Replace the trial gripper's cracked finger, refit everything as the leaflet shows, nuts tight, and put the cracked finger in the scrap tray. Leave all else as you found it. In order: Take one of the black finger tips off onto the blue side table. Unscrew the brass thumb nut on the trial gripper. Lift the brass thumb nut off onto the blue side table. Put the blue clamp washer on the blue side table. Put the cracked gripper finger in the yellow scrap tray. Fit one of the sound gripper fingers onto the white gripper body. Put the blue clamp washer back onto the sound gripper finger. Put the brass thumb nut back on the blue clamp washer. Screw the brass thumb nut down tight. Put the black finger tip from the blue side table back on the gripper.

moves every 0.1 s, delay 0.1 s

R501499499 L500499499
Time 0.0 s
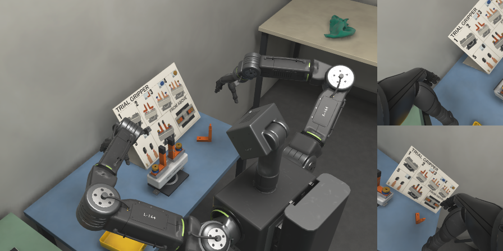C540 R536735576500600500432500573081t513490603i518589604m503590605r489590602l476588586e624694535 L437747508500600500569500427080t513510603i518411604m503410605r489410602l476412586e439702416

R501497499 L501497499
R500490499e499490500 L501490499e500491501
R500481499e498481500 L501481499e500482501
R500472498e498474500 L500472499e500475501
R501469498e499473500 L500469498e500474501
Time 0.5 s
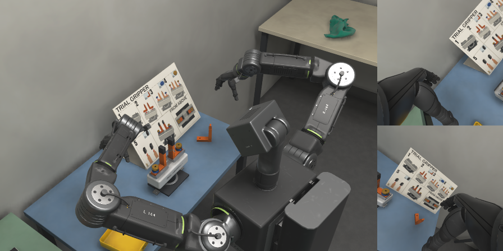C540 R536731576500600500432500573081t513490603i518589604m503590605r489590602l476588586e624691535 L437743509500600500568500427080t513510603i518411604m503410605r489410602l476412586e440699416

R501470499e499473500 L500470499e500474501
R501473499e499473500 L501473499e500474501
R500477499e499474501 L501477499e500475501
R500483499e499479502 L501484499e499479501
hold
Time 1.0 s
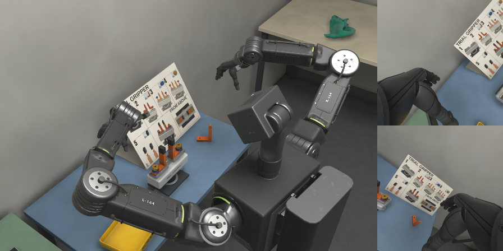C540 R536719576500600500432500573081t513490603i518589604m503590605r489590602l476588586e624680535 L437731509500600500568500427080t513510603i518411604m503410605r489410602l476412586e440688416

hold
L500499499
hold
hold
hold
B503498500
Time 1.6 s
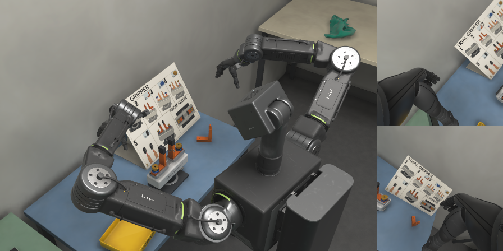C540 R536718576500600500432500573081t513490603i518589604m503590605r489590602l476588586e624677536 L437730508500600500568500427080t513510603i518411604m503410605r489410602l476412586e439685416

B512493500
B525485500
B536479500
B542475499
B543475499
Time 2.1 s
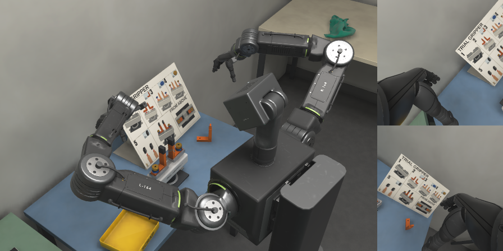C540 R533718588500600500432500573081t513490603i518589604m503590605r489590602l476588586e622677546 L434730521500600500568500427080t513510603i518411604m503410605r489410602l476412586e437685427

B537478500
B526485500
B512493500
hold
hold
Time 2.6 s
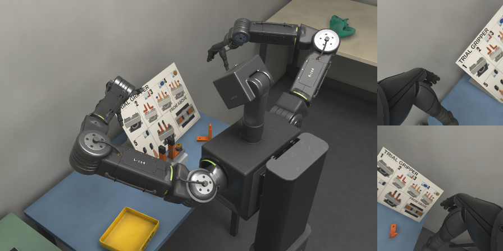C540 R530718606500600499432500573081t513490603i518589604m503590605r489590602l476588586e618677564 L431730539500600499568500427080t513510603i518411604m503410605r489410602l476412586e433684445

hold
hold
hold
hold
hold
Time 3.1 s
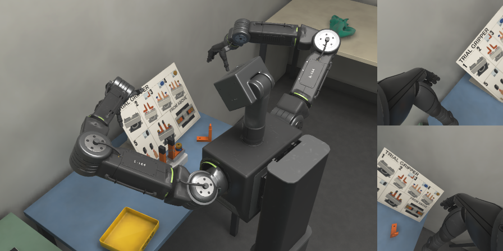C540 R530718605500600499432501573081t513490603i518589604m503590605r489590602l476588586e618677565 L430730538500600499568500427080t513510603i518411604m503410605r489410602l476412586e433685445

hold
hold
hold
hold
hold
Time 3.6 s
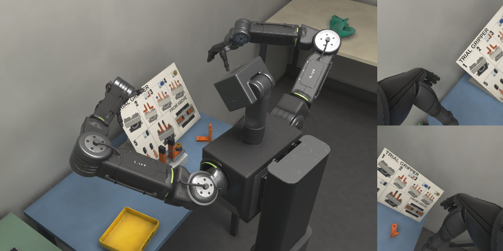C540 R530718605500600500432500573081t513490603i518589604m503590605r489590602l476588586e618677565 L431730538500600500568500427080t513510603i518411604m503410605r489410602l476412586e433685445

Lr500501500
Li501500500r500515501l500505502
Li502500500m501500500r500540492l503528506
Lm502500500r502553468l506550491
Lr502538454l506548467
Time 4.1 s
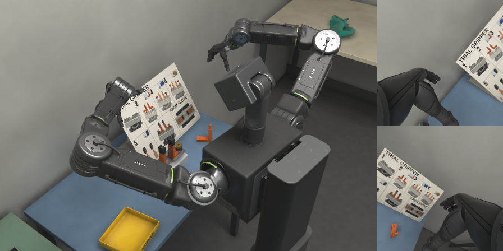C540 R530718605500600500432500573081t513490603i518589604m503590605r489590602l476588586e618677564 L431730538500600500568500427080t513510603i519411604m504410605r489439599l478430591e433685445

Ll502527462
Ll501505473
Ll500498491
Lr500500498l500499497
Rr500499500 Ll501500499
Ri501500500r500485501l500495502 Ll501500499
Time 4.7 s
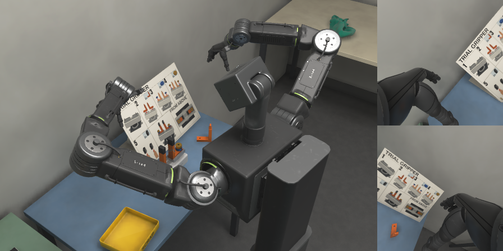C540 R530718605500600500432500573081t513490603i518589604m503590605r489590602l476588586e618677564 L431730538500600500568500427080t513511603i520411604m505410605r491466556l482467551e433685445

Ri502500500m501500500r501459492l503472506
Rm502500500r502447467l506450491
Rr502463457l506452467
Rr501485466l501474462
Rl501495475
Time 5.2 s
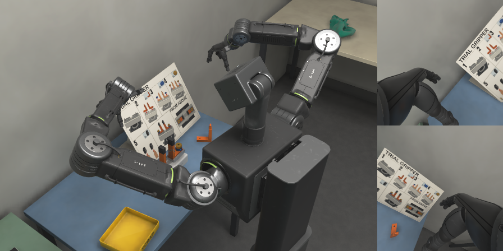C540 R530718605500600500432500573081t513490603i520589604m505590605r491534566l481532568e618677564 L431730538500600500568500427080t513511603i520411604m505410605r491466555l482467551e433685445

Rr500499494l501501490
Rr500500496
R503501500l500501498
R511504505500501500500l500500499
R521510511499501501500l500500499e515516500
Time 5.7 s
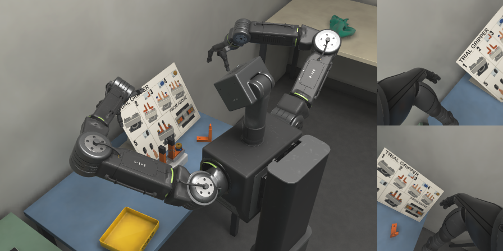C540 R530718605500600500432500573081t513489603i520589604m505590605r491533556l482533551e618677565 L431730538500600500568500427080t513511603i520411604m505410605r491466555l482467551e433685445

R532520515498501502500e524527500
R537531516497500502500e529539501
R535544513495497502500e528552505
R525556506494493502500e523562508
R507565496493487503500e512570513
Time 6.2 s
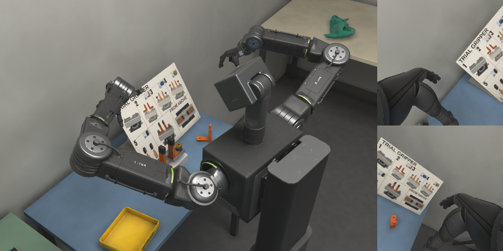C540 R544731611496600495431501572081t513489603i520589604m505590605r491533556l482533550e629691565 L431730538500600500568500427080t513511603i520411604m505410605r491466555l482467551e433685445

R485569482494480503500e498574519
R463567468496473503500e483576523
R445559455498468502500e467570527
R434547446502464502500e454560528
R430534440505462501500e445545528
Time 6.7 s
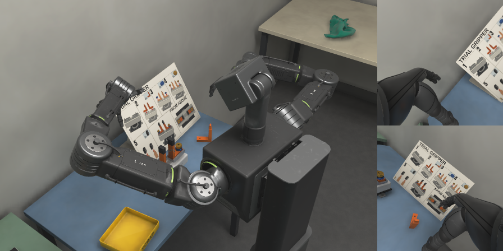C540 R532760600496599486410502543081t513489603i520589604m505590605r491533556l482533550e627723573 L431730538500600500568500427080t513511603i520411604m505410605r491466555l482467551e433684445

R435523440508463501500e444533524
R445515444509467501500e446519520
R458509453509473501500e455510515
R472505465507480501500e466504510
R485502479505488501500e480500506
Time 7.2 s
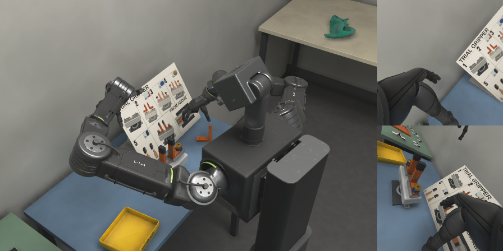C540 R506769578500600497400500494081t513489603i520589604m505590605r491533556l482533550e604737583 L431730538500600500568500427080t513511603i520411604m505410605r491466555l482467551e433684445

R494500490e490501502
Re496502500
hold
R500499499500500500500
R500499499
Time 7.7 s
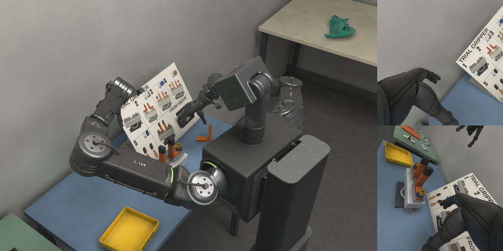C540 R503770574500600500401500486081t513489603i520589604m505590605r491533556l482533550e599737585 L431730538500600500568500427080t513511603i520411604m505410605r491466555l482467551e433684445

Rt500504501i500493501m500496500 L503501499500502500500t500496501i500507501m500504500
Rt500509501i500488501m500491500 L511504501500508500500t500491501i500512501m500510500
Rt500511501i500486501m500488500 L522509502500517500500t500489501i500514501m500512500
Rt500513500i500488500m500488500 L533515504500526500500t500487500i500512500m500512500
Rt500512500i500489500m500488500 L542520505500533500500t500488500i500511500m500512500
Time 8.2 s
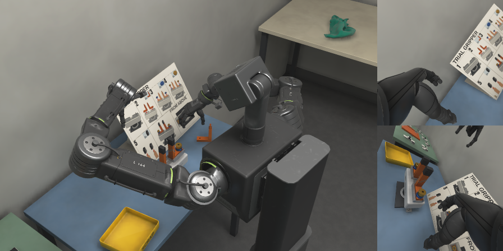C540 R503769574500600500401500486065t513499605i520575606m505579605r491533556l482533550e599737585 L435732538500600500558500419065t513501605i520425606m505421605r491466555l482467551e432685445

Rt500512500i500489500m500488500 L546522506501536500500t500488500i500511500m500512500
Rt500506500i500496500m500489500 L548523507501538499500t500487500i500511500m500512500e495513507
Rt500505500i500496500m500495500 L548523507500538499500t500490500i500505500m500507500
Rt500504500m500496500 L548523507500538499500t500497500i500504500m500505500
L549522507500538499500t500497500m500504500
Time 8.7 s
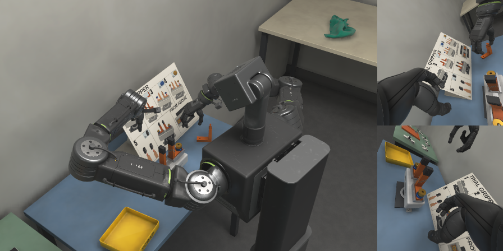C540 R503769574500600500401500486040t513512605i520564606m505565605r491533556l482533550e599737585 L455742541499600499507499400032t513483605i520439606m505437605r491466555l482467551e430691447

Ri500498500 L548523507501538499500t500492499i500506499m500505499l500500499
Rt501515497i500492498m500492498r500501498l500500499 L548522506501538499500t499500500i500501500m500501500
Rt500501500i501500500m500501500r500501500l501500500 L544521506501535499500t499500500i500499500e500518528
Ri500502500m500502500 L536517505500528499500t500502500
Rt499494501m500504501r500500501l500500501 L525512503500520499500
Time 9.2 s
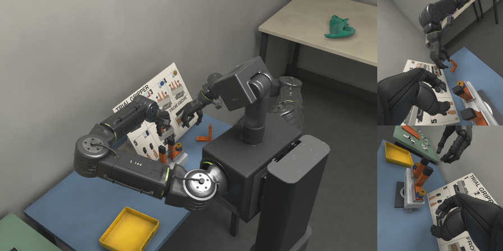C540 R503769574500600500401500486027t513520604i520560605m505560605r491534555l482533550e599737585 L476752544499600500453500412027t512481604i520441605m505440605r491466555l482467550e429698458

L515506501500512499500
L508503499501506500500
hold
L502500499500501500500
hold
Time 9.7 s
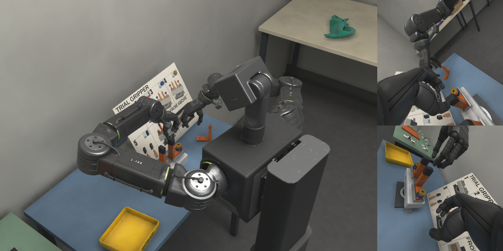C540 R503769574500600500401500486034t513516604i520563605m505563605r491534556l482533550e599737585 L481755545500600500440500420028t513481604i520440605m505440605r491466555l482467550e430701463

hold
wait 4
L500499498
R501499498 L500499497
hold
hold
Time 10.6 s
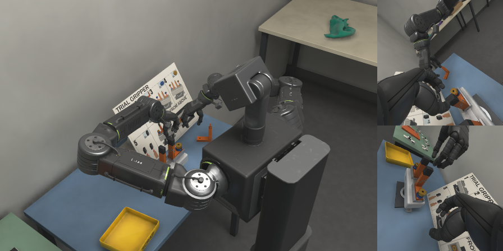C540 R503769574500600500401500486034t513516604i520563605m505563605r491534556l482533550e599737585 L481754545500600500440500420028t513481604i520440605m505440605r491466555l482467550e430702463

hold
R500499499 L501506500
L501512501501500500500
L501518501
L500520500
L501520499
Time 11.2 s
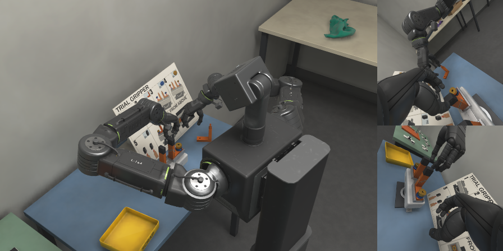C540 R503769574500600500401500486034t513516604i520563605m505563605r491534556l482533550e599737585 L482758545500600500440500420028t513481604i520440605m505440605r491466555l482467550e430703463

L501516498
L501511498
hold
hold
hold
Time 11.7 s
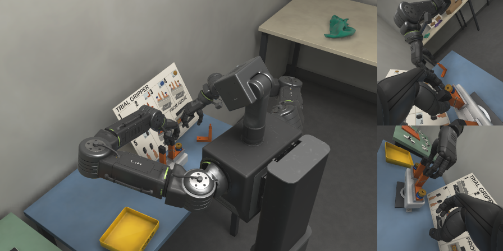C540 R503769574500600500401500486034t513516604i520563605m505563605r491534556l482533550e599737585 L482764545500600500440500420028t513481604i520440605m505440605r491466555l482467550e429707464

Lt500498500i500503500m500503500
Lt500495500i500505500m500505500
Li500505500m500505500
Lt500496500i500506500m500505500
Lt500497500m500505500
Lt500497500
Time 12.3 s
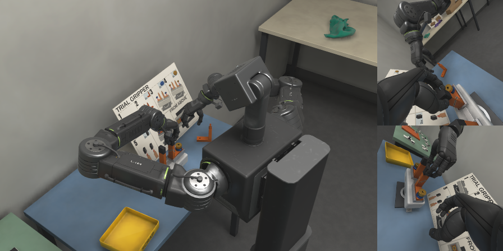C540 R503769574500600500401500486034t513516604i520563605m505563605r491534556l482533550e599737585 L482765545500600500440500420018t513476604i520446606m505446605r491466555l482467550e429707464

Lt500496499i500503499m500503499
Lt502478491i498513495m499511494r500500498l500500499
L500498499t505464480i497520491m499518490l501500498
L500492499t505464479i497520491m499518490r500500497e501495500
L500484499t505466481l501499498e501491498
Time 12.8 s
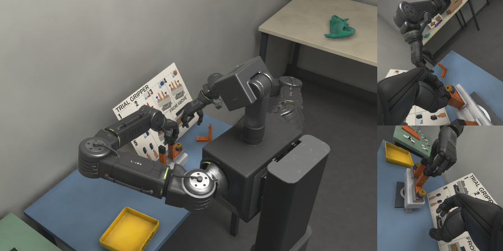C540 R503769574500600500401500486034t513516604i520563605m505563605r491534556l482533550e599737585 L482764545500600500440500420009t513472603i519450605m504450604r491466554l482467549e429707464

L500479499t505468482m500516491r500500498l501500498e502489499
L500479499t504473486i500516493m499514493r500500498l500500498
L500486499t502479491i501513495m500510495r500500498l500500498
Lt500485495i502510497m501507498r500500498l500500498
Lt499489496i502508497m502505498r500499498
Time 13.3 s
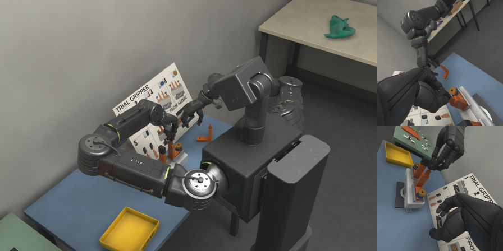C540 R503769574500600500401500486034t513516604i520563605m505563605r491534556l482533550e599737585 L481757545500600501440500420009t514471603i517449605m503451604r492466551l482467546e430703463

Lt498492497i500506498m500503498r500499498l500499498
Lt499494499i499504499m500503499r500499498
R500499498500501500500 L500498498t500495499i499502500m500502499r500499499
R496500492500509500500 L499492498t501490497i499504499m500505498r500499500l500499500
R491501485500518500500 L497486497t502484495i499507498m499508497r500499500
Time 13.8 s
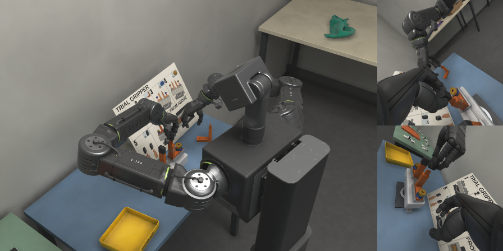C540 R503769574500600500401500487034t513516604i520563605m505563605r491534556l482533550e599737585 L482757545500600500440500420011t511474604i520450605m505449605r492465548l482466543e430703463

R486503478500527500500 L492485494t502487496m499506498
R483503475500532501500e470507503 L485488491t502487496m500507497r500499499
R481503473500534501500e461500505 L474496486t502489497l500500499
R481502472500535500500e452489507 L464504481t501491497i499506498m500505498
R480502470500535500500e443459511 L455510476t501492498i500505499
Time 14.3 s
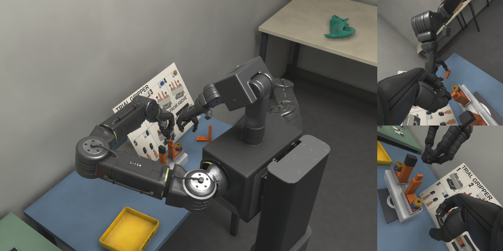C540 R497771566500600499403500525034t513516604i520563605m505563605r491534556l482533550e590740586 L477752543500600501440500420010t512473604i520450605m506449605r492464547l482465543e429702458

R481502472500534500500e435427508 L449513473t501493498i500503499m499503499
R485502478501530500500e438417500 L448517473t501494499l501500501e497512476
R491502485501524500500e447429491 L452522475t501496499i499502499m500502499r500501501e497519469
R495501491501517500500e464454490 L461531479r500501502l501501502e498521477
R498500495500510500500e479474492 L470539484t501497499r500501503l500501502e498523485
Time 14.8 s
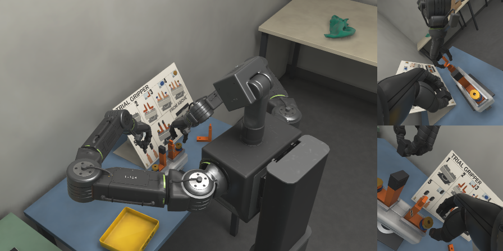C540 R489772555500600500426500567034t513516604i520563605m505563605r491534556l482533550e564714588 L455759533500600501440501420011t512474604i520450605m505449605r492464547l482465543e426709443

Re490484495 L480549490t501496499l500501502e500522494
L489555494t501492498i500504499m500503499l500500501e499523502
L496560497t501487496i499506498m499505498r500500499l500499499e500526506
L500562498t501486496i499507498m499506498r500499498e500526510
L501562499t501488496l500499498
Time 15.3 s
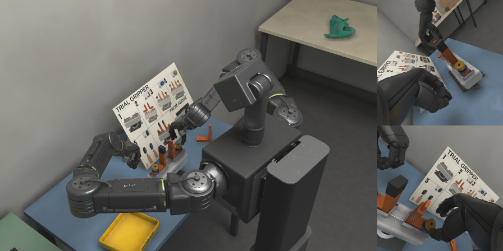C540 R488772554500600500432500573034t513516604i520563605m505563605r491534556l482533550e558706586 L445781528501600500440501420011t513474604i520450605m505450605r492465550l482466545e425720439

L501560499t502489497i499506498m500505498r500499498
L502549500t501491497i499505498m500504498
L502539500t501493498i499504498m500503499
L502527500t501495499i499503499m500502499
L501519499t501493498i499504499m500503499r500501501l501500501
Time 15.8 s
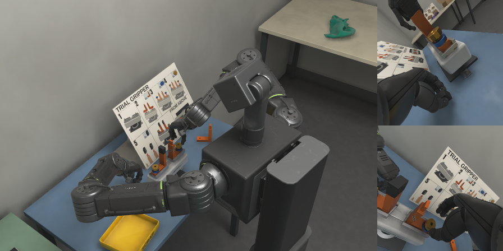C540 R488772554500600500432500573034t513516604i520563605m505563605r491534556l482533550e559707586 L445805528500600500440500420011t513474604i520450605m505450605r492464548l482465543e426731443

L501510500t501489497i499506498m500505498
L501505500r499500500l501500500
Lt501490497m500504498l500500499
Lt501491498i500505499m500503499r500499499
Li500504499
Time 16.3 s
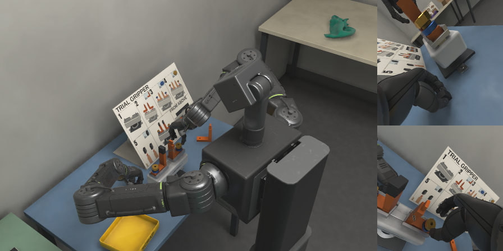C540 R488772554500600500432500573034t513516604i520563605m505563605r491534556l482533550e559707586 L445810528500600501440501420011t513474604i520451605m505450605r491464548l482465543e426734444

hold
Lt501492498
Lt501494498i499503499m500502499l500500501
Lt501496499i499502499r500501501
Lm500501500r500501502l500501502
R501500500 Lt501496499r500501503l501501502
Lt501492498i499504499m500503499
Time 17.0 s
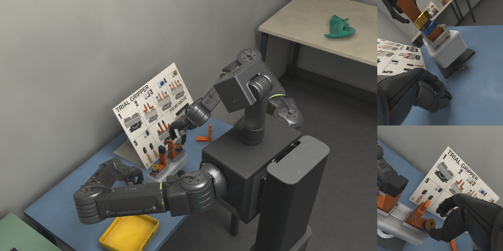C540 R488772554500600500432500573034t513516604i520563605m505563605r491534556l482533550e559707586 L445810528500600501440500420012t513474604i520450605m506449605r492465549l482466544e426734444

Lt501491498r499500500
R501499500 Lr500499498l500499499
R501500500500504500500e496494498 Lt501496499i500502499m500502499r500500499l500500499
R501503500500511500500e485486492 Lt500501500i501500500m499500500r500500501l500501500
R501506500500518500500e476477486 Li500499500m500499500l500501501
R501507500500521500500e472473482 Lt500502500i500498500m500498500r500500501
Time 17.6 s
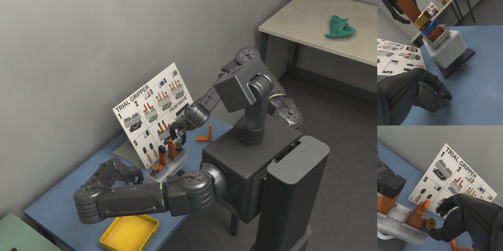C540 R489773554500600500438500578034t513516604i520563605m505563605r491534556l482533550e557705585 L445810528500600500440500420013t513475604i520450605m505449605r492465550l482467545e426734444

R501508500501522500500e471475480 L501496499t500502500i499497500m500497500
R501509501501522500500e471480479 L501489499t500503500i500497500m500497500
R501511501501522500500e472486480 L501482500t500505500i500492500m500493500r500500501l500500501
R501512500500522500500e473489480 L501476500r500500502l500500503
R501510500500517500500e479495485 L501475500
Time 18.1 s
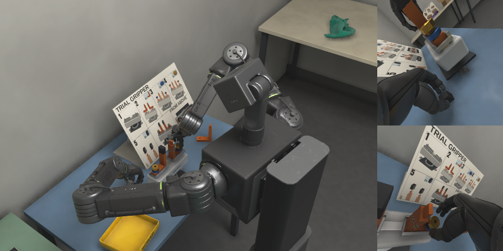C540 R488778554500600500467500594034t513516604i520563605m505563605r491534556l482533550e544695577 L445807528500600501440500420023t512479605i520443605m506443605r492465551l482467546e426733444

R501506500500510500500e488498491 L501477499r500500502l501500503
L501484500l500500501
Lr500500502l500500501
L501496500
Lr500501501
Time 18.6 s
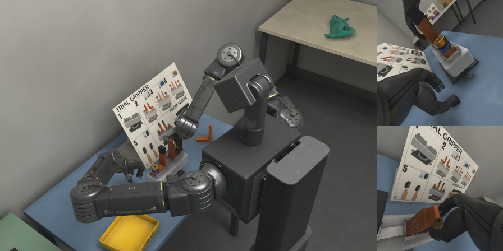C540 R488780555500600500479500598034t513516604i520563605m505563605r491534556l482533550e539693573 L445799528500600501440500420028t512481604i520440605m506441605r492465554l482467549e425729442

hold
Lr500501501
hold
hold
L502500501
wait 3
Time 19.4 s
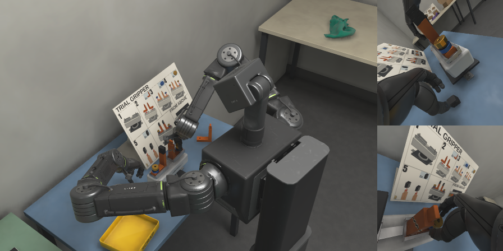C540 R488780555500600500479500598034t513516604i520563605m505563605r491534556l482533550e539693573 L445799528500600501440500420028t512481604i520440605m506441605r492466555l482467549e425729442

Rt500503500i500498500m500497500
Rt500505500i500495500m500495500e497494495
Rt500505500m500495500
R501499499500499500500t500505500i500495500m500495500e496489492
Rt500505499i500498500m500498499e498493495
R501499500500495500500t502522493i499490497m500490496r500500498l501500498
R502500501500477500500t505539480i498481493m499482491
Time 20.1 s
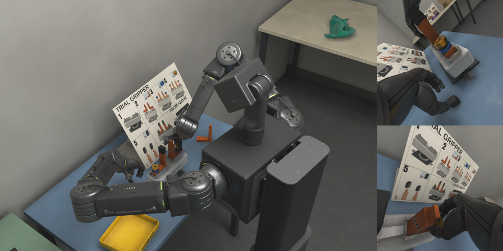C540 R488780554500600500478500598023t512521605i520557605m505556605r491534556l482533550e538690571 L445799528500600501440501420028t512481604i520440605m506441605r492466555l482467549e425729442

R502499501500456500500t508547468i497475488m499477487r500500497
R502499501500442500500i497477489m499479488l501500498e548510532
R501499501500437500500t506544471i496477490m500479489r500500498e562529541
R501499501500436501500t504540477i498479492m500481491r500500498l501500498e567537539
R501499501500436501500t502534483i497483494m500484493r500500498l500500498e561531528
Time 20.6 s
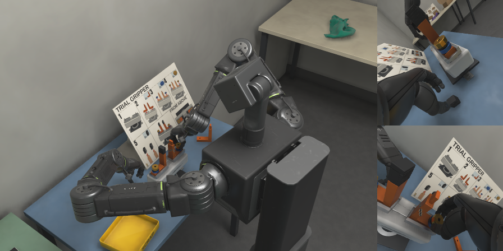C540 R489780554501600500426501567017t515525604i520555604m505554604r492534552l483533547e552693580 L445799528500600501440501420028t512481604i520440605m506441605r492466555l482467549e426729442

R501500500500437501500t501527488i494489496m499488495r500500498l500500498e546520516
R502500499499440501500t501519494i494493498m497491497r500500498l500500498e525501505
R501499500499457502500t501511497i497495499m498494499r500500498
R500499501499477503500t501507499i498496499m500495499r500501498l500501498 L501499500
Rt500505499i499497499m501497499l500501499
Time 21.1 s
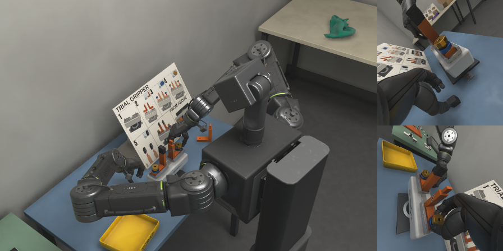C540 R489780554501600500401501483019t513524604i521555605m505556605r492534549l482533545e570698587 L445799528500600501440500420028t512481604i520440605m506441605r492466555l482467549e425728442

Rt499504499i499498499
Rt498506498i499497499r500501500l500501501
Rt499508498i499496499m500496499
R501500500500502500500t499503500i500498500m500498500l500501500
R501499500500505500500t500499500i501500500m500501500r500499500l500499499e503510503
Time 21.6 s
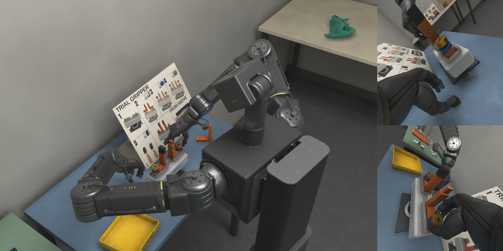C540 R489780554500600500403500476020t514523604i520556605m505555605r492535548l482534544e570698586 L445799528500600501440500420028t512481604i520440605m506441605r492466555l482467549e426728442

R502500499500521499500t500499500i500501500e507526507
R502501499500542499500t500498500i500502500m500502500
R501500500500559500500t500498500i499503500m500502500
R500498500501567502500t500496500i499503500m500503500e466519497
R499498499501568502500i500503500m500503500e449498489
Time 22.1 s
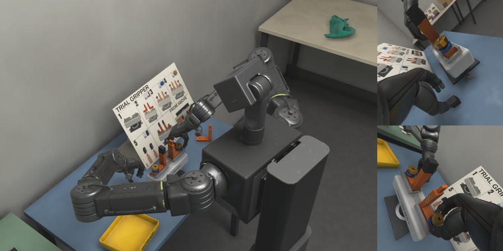C540 R489781555502600499404502528026t514520605i521559605m505558605r492534548l482533543e570708589 L445799529500600500440500420028t512481604i520440605m506441605r492466555l482467549e426729442

R499498498501567501500i500501500m500502500r500500501l500500501e433476475
R500499499501567500500t499499500r500500502l501499502e427457461
R501499499502566500500r500501504l501500504e429448449
R501498500503549500500i499500500r500500504e448460456
R501497500503527500500r500500502l500500502
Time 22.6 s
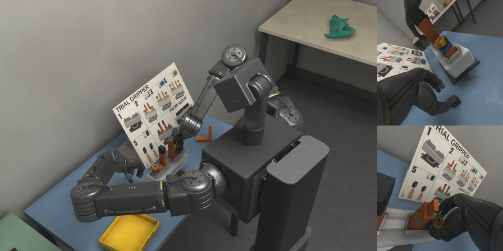C540 R488781554499600498473501596031t513518605i521561605m505561605r492535551l482533546e544698578 L445799528500600500440500420028t512481604i520440605m506441605r492466555l482467549e425729442

R502498501501510499500r500500502l500500502
Rl500500502
hold
Rt499502500i500498500m500498500r500499502l500500502
Rt499505500i500495500m500495500l500500501e498495496
